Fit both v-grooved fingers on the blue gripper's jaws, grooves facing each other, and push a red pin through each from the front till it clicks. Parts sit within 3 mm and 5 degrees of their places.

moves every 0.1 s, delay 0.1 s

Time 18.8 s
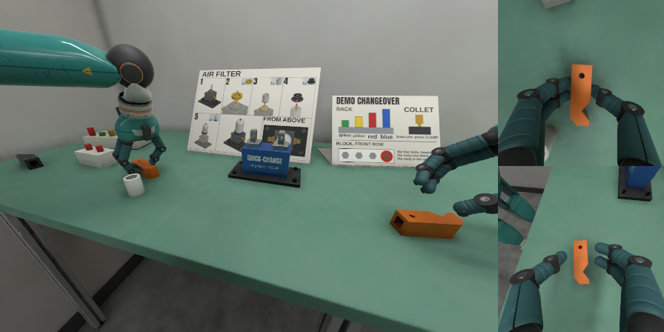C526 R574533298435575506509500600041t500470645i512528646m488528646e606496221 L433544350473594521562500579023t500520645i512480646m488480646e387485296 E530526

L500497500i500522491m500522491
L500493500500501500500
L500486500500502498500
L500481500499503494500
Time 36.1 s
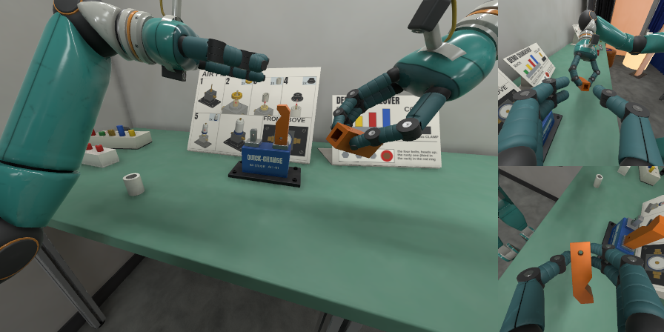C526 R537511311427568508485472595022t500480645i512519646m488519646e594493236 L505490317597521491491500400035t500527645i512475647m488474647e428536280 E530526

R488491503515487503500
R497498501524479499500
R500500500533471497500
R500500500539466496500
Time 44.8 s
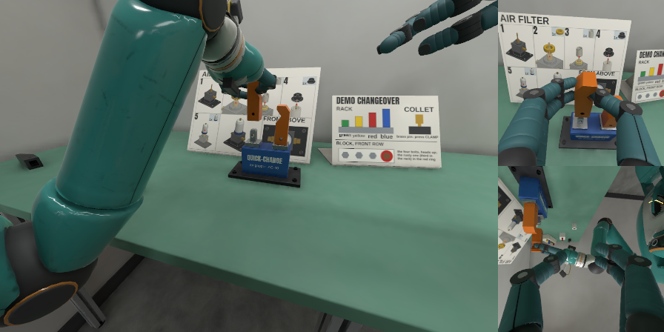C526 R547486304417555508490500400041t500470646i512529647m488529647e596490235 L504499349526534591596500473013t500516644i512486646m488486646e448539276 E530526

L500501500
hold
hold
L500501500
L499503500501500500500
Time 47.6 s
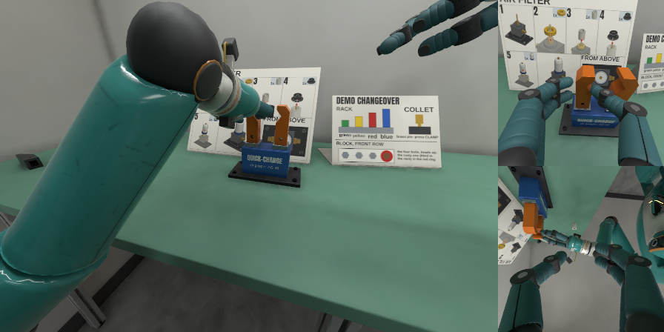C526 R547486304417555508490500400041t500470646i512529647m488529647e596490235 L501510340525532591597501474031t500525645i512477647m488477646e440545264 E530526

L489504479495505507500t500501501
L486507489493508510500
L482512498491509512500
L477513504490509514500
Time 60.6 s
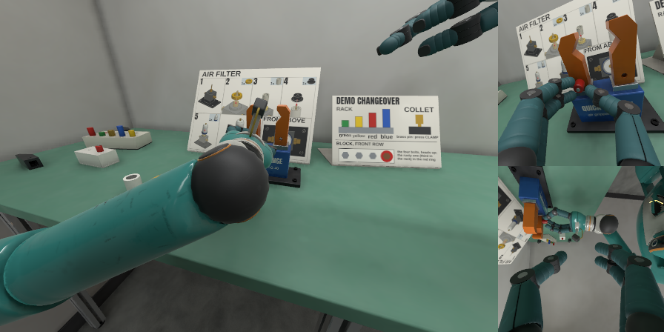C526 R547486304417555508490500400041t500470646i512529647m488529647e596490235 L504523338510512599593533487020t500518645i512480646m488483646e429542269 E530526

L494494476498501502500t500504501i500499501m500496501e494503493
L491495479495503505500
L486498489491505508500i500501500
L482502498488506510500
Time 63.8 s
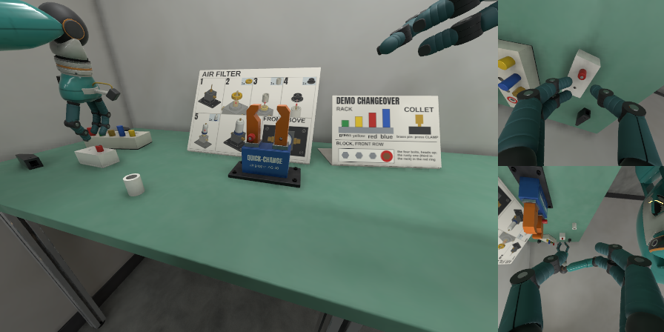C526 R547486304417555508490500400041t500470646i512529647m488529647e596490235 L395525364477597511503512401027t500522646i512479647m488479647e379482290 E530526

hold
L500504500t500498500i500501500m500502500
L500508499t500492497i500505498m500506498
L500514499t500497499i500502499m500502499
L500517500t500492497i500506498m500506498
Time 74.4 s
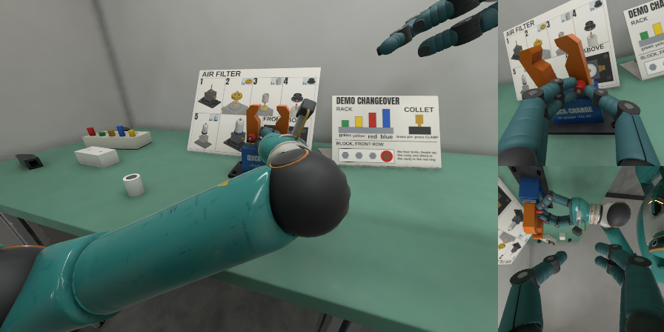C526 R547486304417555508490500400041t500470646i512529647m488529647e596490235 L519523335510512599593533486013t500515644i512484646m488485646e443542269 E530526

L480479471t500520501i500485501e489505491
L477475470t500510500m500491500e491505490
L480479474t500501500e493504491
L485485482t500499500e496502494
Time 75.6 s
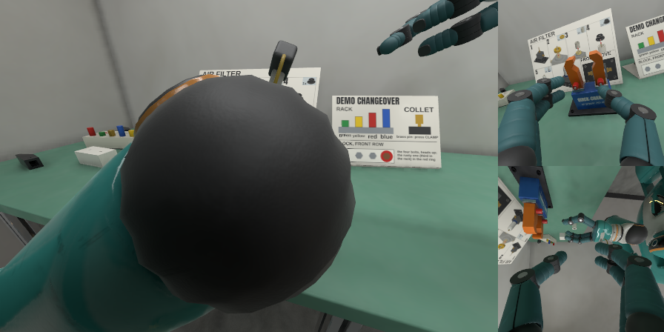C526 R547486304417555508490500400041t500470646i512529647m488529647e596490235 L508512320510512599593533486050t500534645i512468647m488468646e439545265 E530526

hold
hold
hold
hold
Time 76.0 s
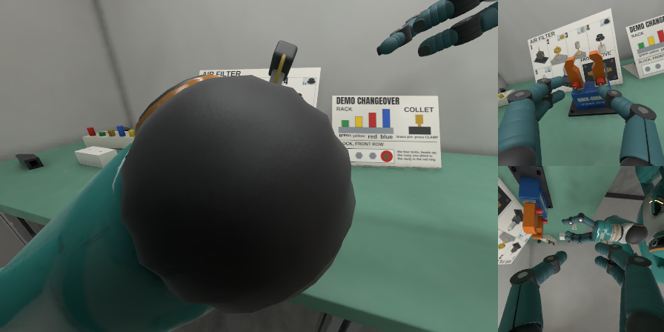C526 R547486304417555508490500400041t500470646i512529647m488529647e596490235 L508512320510512599593533486050t500534645i512468647m488468646e439545265 E530526

done
